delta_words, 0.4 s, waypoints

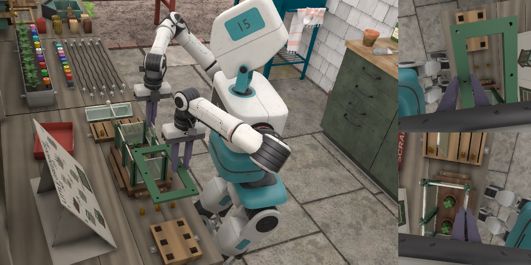R -86 905 1306, 0 100 0, 92 0 39, 3. L 36 873 1027, 0 100 0, -92 0 -40, 30. Base. Camera 1079, 7 58 81, 99 -11 0

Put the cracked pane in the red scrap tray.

R left 13 up 122 away 9 tipleft 1 close 3 L right 0 tipaway 0 close 30 B500500500
